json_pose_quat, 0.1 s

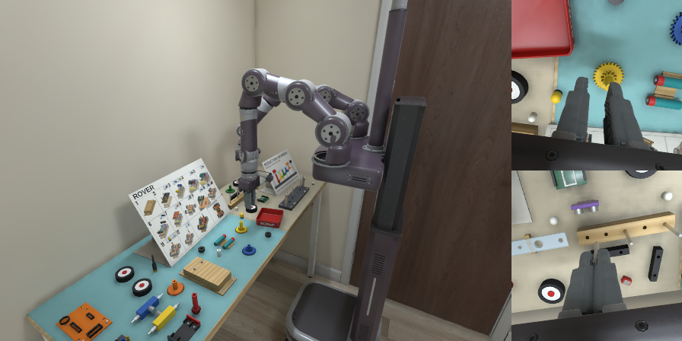R 539 -5 160, 0 0 -100, 0 100 0, 5. L 373 222 129, 0 1 -100, 1 100 1, 20. Base. Camera -136 1054 684, 46 -80 -38, -87 -49 -1
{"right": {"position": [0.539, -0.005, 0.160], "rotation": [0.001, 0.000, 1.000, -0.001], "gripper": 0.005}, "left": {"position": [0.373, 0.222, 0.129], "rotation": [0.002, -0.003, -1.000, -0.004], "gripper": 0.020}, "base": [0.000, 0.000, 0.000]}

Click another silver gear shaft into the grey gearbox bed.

{"right": {"position": [0.530, -0.013, 0.167], "rotation": [-0.002, 0.001, 1.000, -0.002], "gripper": 0.000}, "left": {"position": [0.388, 0.214, 0.127], "rotation": [0.001, -0.003, -1.000, -0.003]}}
